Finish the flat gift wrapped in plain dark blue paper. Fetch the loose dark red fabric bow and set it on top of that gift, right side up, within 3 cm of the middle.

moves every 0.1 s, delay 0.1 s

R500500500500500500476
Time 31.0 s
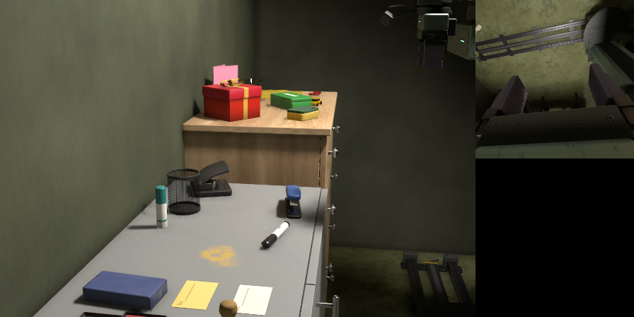C514 R607533577500600500519500598094e622484597

R499500505
R497500513
R493500525
R490500538
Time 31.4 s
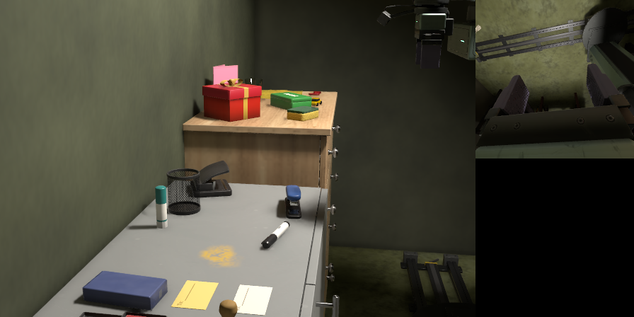C514 R606533581500600500519500598081e622484600

R488500547
R487500552
R486500553
R485500553
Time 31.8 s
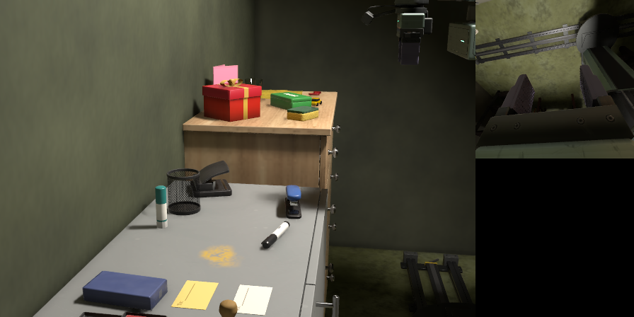C514 R600533602500600499519501598070e619484617

R486500553
R486500554
R486500554
R485500554
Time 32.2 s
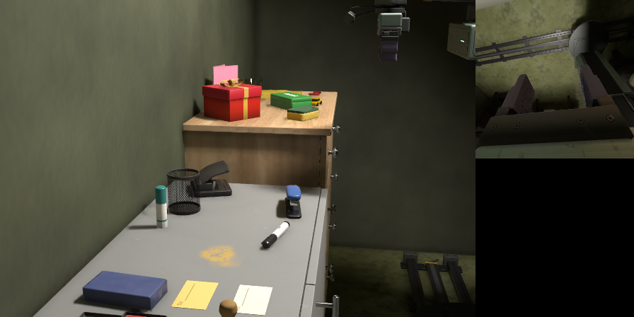C514 R594533625500600499519501598070e615484637

R485500554
R486500554
R486500553
R486500553
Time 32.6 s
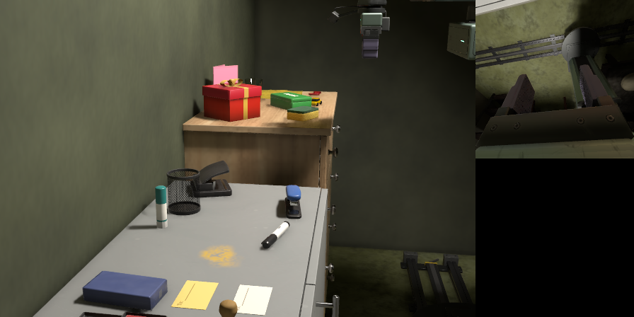C514 R588533649500600499519501598070e612484655

R487500554
R490500555
R493500555
R495500555
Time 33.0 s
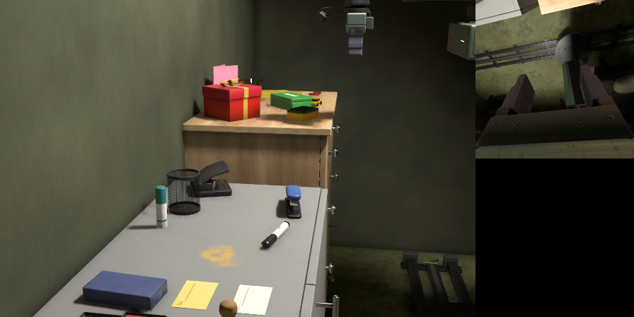C514 R583533673500600499519501598070e608484673

R497500556
R499500556
R499500556
R498500556
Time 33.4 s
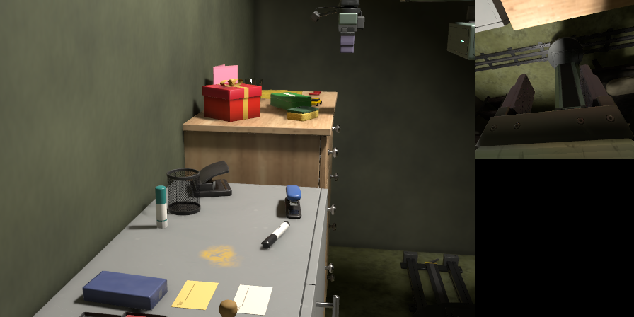C514 R582533697500600499519501598070e607484692

R498500556
R499500556
R499500556
R499500556
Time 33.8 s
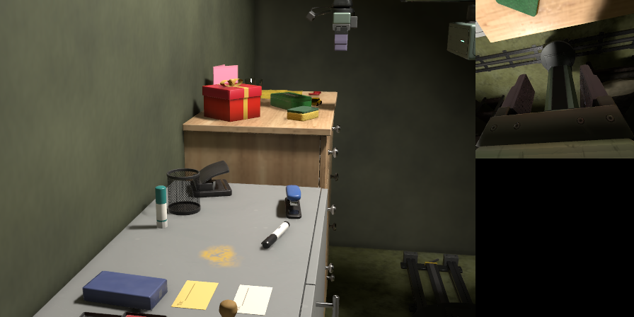C514 R581533721500600499519501598070e605484711

R499500556
R498500556
R498500556
R498500556
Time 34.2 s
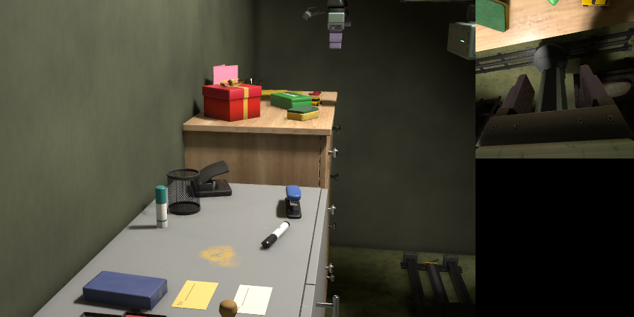C514 R581533746500600499519501598070e603484731

R499500556
R499500556
R498500556
R498500557
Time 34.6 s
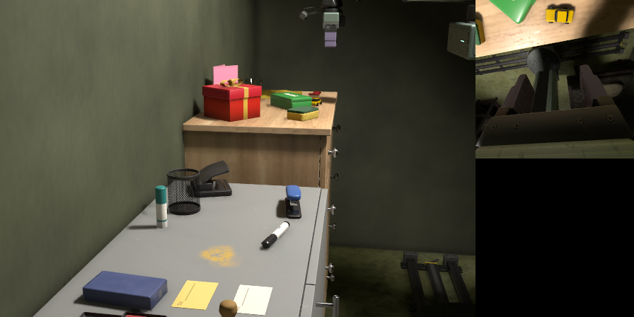C514 R580533770500600499519501598070e600484751

R499500555
R499500552
R498500542
R498500529
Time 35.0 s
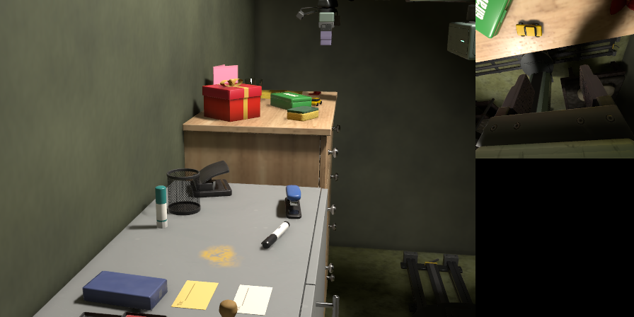C514 R580533793500600500519501598070e598484773

R499500516
R500500507
hold
hold
